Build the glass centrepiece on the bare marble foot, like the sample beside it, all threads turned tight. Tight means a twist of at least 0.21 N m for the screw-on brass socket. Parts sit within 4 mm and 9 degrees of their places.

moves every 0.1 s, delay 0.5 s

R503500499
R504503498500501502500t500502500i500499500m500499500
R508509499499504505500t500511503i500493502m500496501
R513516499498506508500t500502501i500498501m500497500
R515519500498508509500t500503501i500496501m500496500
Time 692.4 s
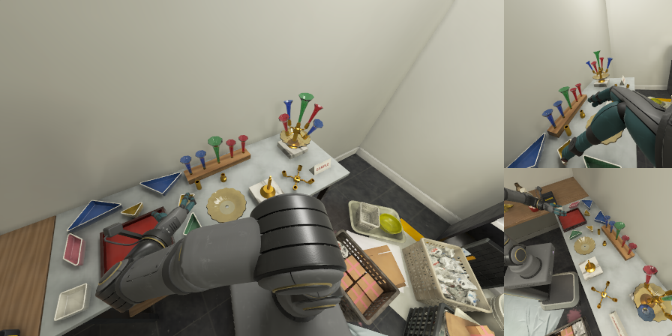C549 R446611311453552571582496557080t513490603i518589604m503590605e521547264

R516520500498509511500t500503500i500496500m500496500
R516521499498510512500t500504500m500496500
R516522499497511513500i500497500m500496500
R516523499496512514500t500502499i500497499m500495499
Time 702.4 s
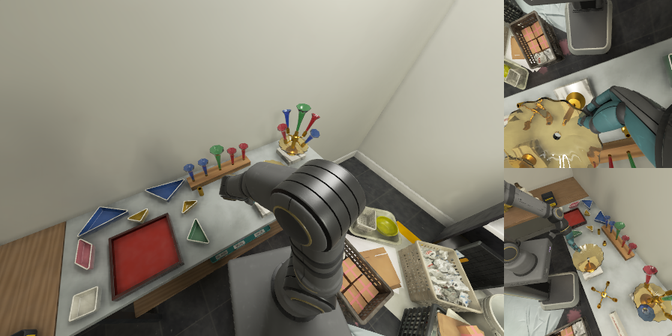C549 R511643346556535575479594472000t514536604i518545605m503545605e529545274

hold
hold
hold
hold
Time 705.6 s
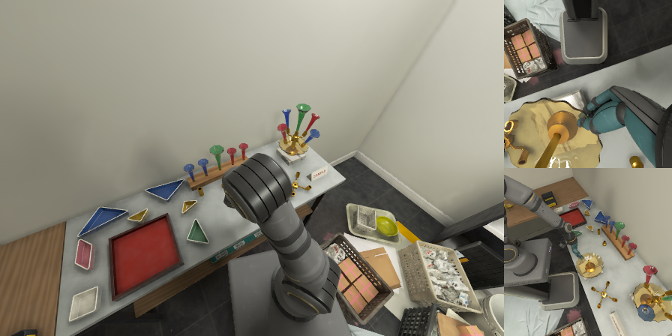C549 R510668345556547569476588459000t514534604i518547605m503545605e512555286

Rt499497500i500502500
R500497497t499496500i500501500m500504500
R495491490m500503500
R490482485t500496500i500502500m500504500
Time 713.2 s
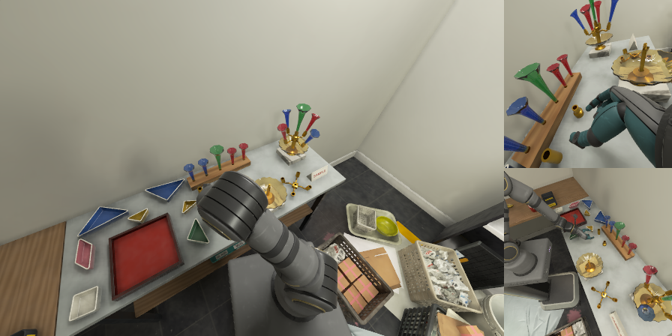C549 R467659357442554561581530550030t513510604i512568605m505536562e503559281

R490508510501481488500t500499500i500502500
R490510510501481488500
R490511510500481488500e478525506
R491513510500482488500
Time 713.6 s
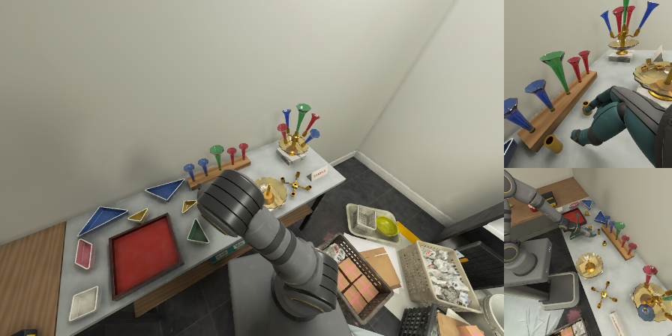C549 R460662360438564546569517570023t513514604i513563605m505536562e502561283

R491514510500483488500
R494515508500485490500
R497514507500488492500
R502511504500493495500
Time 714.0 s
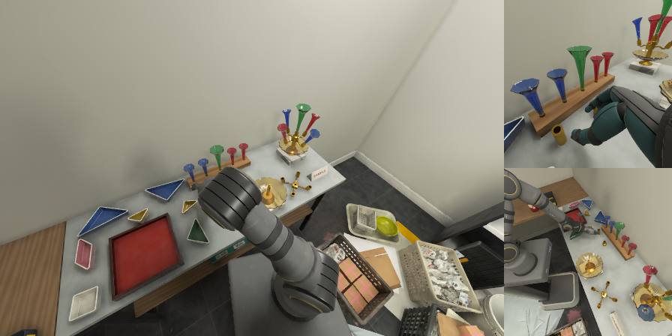C549 R454665363439573531553508585024t513514604i513565605m505536562e501563287

hold
hold
hold
hold
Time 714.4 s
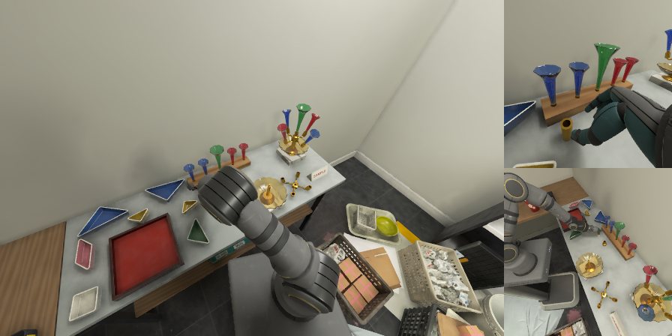C549 R448669366444581519534502594024t513514604i513565605m505536562e499567291

hold
hold
hold
R509504500
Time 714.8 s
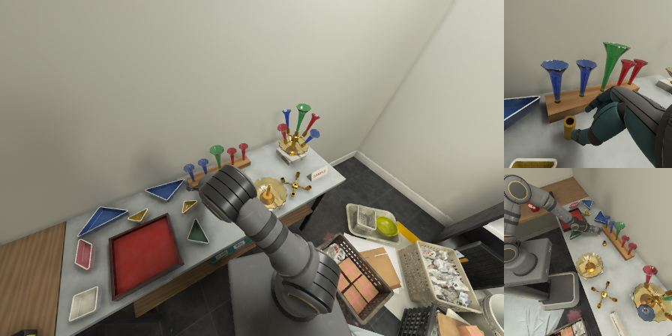C549 R447671366445582516530501595024t513514604i513565605m505536562e499568293

hold
hold
hold
hold
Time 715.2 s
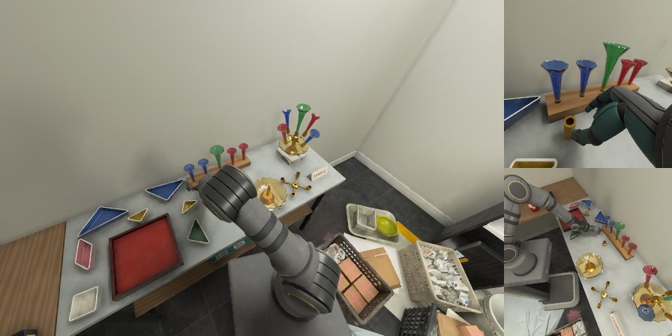C549 R447671366445582517530501595024t513514604i513565605m505536562e499568293

hold
hold
R506508503
R502514504
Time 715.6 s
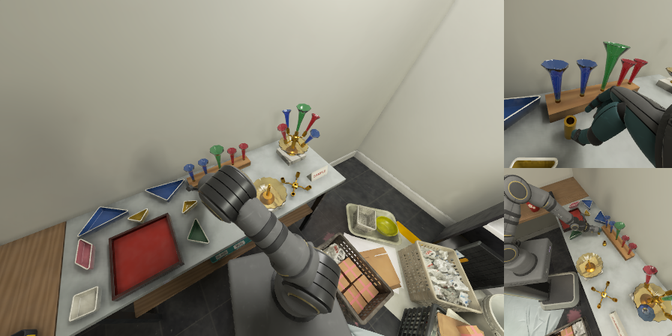C549 R447671366445582517530501595024t513514604i513565605m505536562e499568293

R499519505501501499500
R499520504t500503500i500497500
R500518503t500505500i500495500
R502516503i500495500
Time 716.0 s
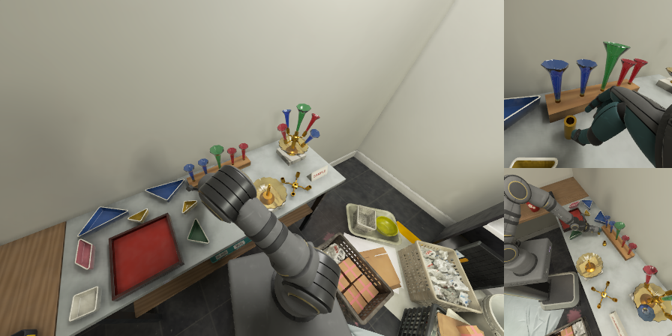C549 R447671366445582517530501595024t513514604i513565605m505536562e499568293

Rt500505500i500494500
Rt500504500i500494500
R511504501500500499500t500504500i500494500
Rt500504500i500494500
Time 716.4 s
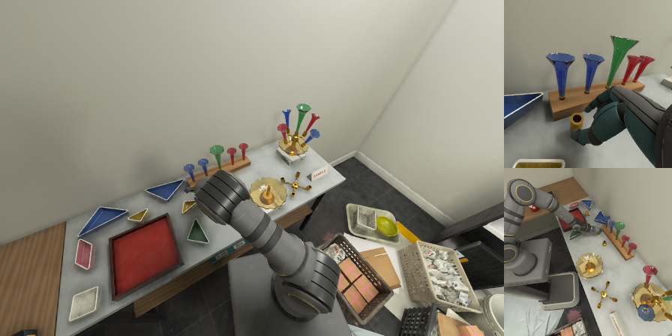C549 R443676367446582517530500595022t513515604i513564605m505536562e496573293

Rt499504500i500494500
Rt500504500i500499500
Rt500504499i501494498
Rt501509497i502489496m500500498
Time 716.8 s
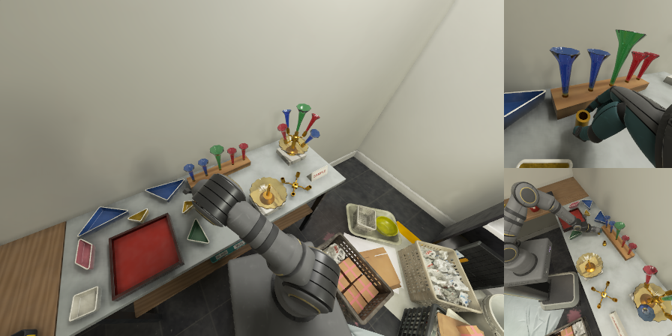C549 R442679368445582518530500595014t513520605i513557606m505536562e493577294

Rt501513496i502484495m501500497
Ri502486495
Rt501514496m500500497
R511501500i502487496m500500497
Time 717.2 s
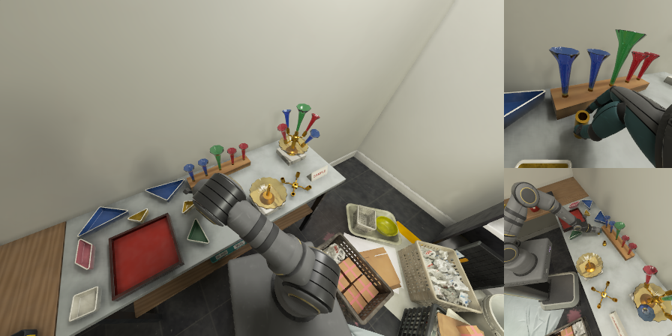C549 R442679368445582517530500595010t513523605i513555606m505536562e494577294

R512492500
R514481501501498500500
R523471501502494501500m500500497
R536467500503491502500
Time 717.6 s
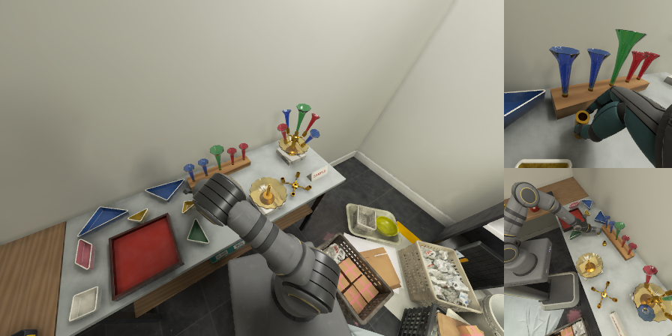C549 R442679368445582517530500595009t513523604i513552605m506536560e494577294

R549467499503489502500
R557468498503487502500m500501498
R561470498503487502500
R564472498502488501500
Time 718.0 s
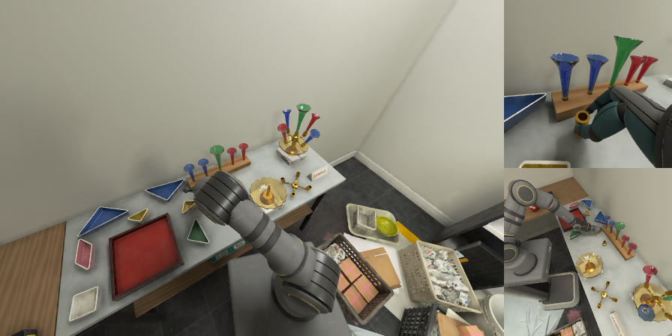C549 R442674368445582517528499596009t513523604i513553605m506536557e495574294

R565473498502489501500
R566474498501490500500
R566473498501491500500
R566473498501492500500e526489487
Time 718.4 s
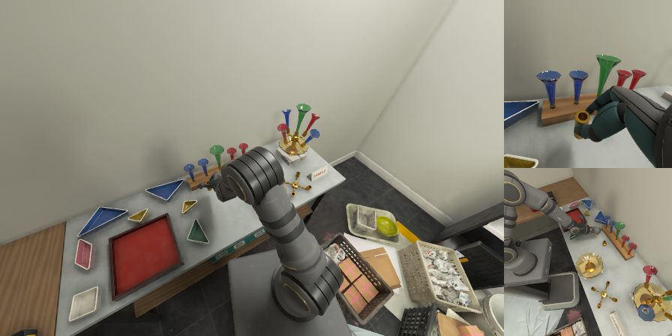C549 R457662367441580512514496599009t513523604i513553605m506537554e511562298

R565473497500492499500
R565474496499493499500
R564474494498494498500
R563476493498495498500
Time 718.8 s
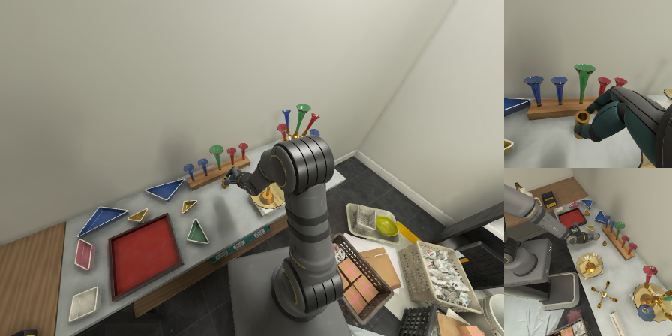C549 R478653365439579505501494600009t513523604i513553605m506538553e530553297

R558480492497496498500
R552487492497497498500
R539497494497498498500
R527505496497498498500
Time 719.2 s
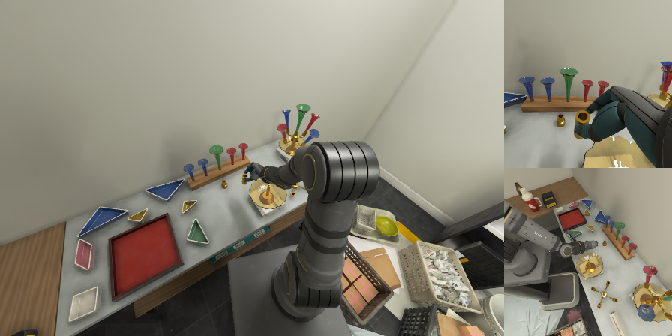C549 R499644363439580500492495600009t513523604i513553605m506538553e542548289

R515507498
hold
hold
hold
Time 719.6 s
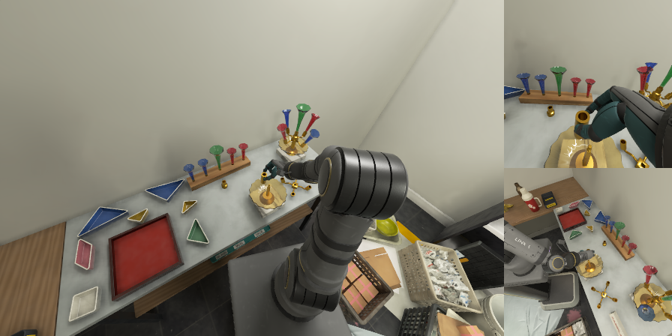C549 R518638360441581494488498599009t513523604i513553605m506538553e546546283

hold
hold
R503502501
hold
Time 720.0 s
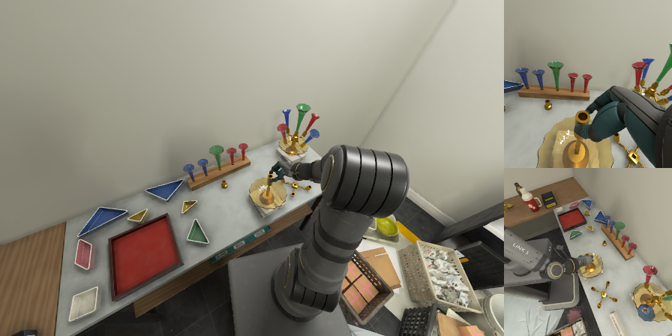C549 R522639359443581492486500599009t513523604i513553605m506538553e547546284

hold
R503501501
hold
hold
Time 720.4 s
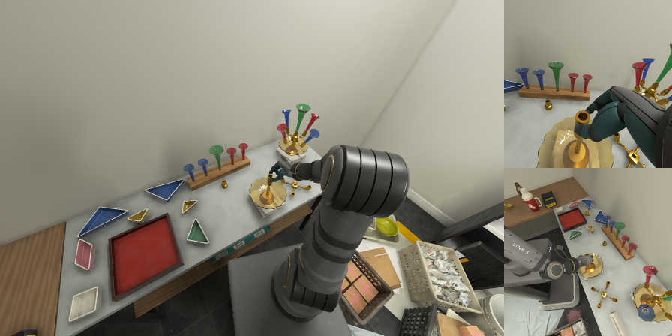C549 R522639359443582492486500599009t513523604i513553605m506538553e547546284

hold
hold
hold
R502503501500500499500
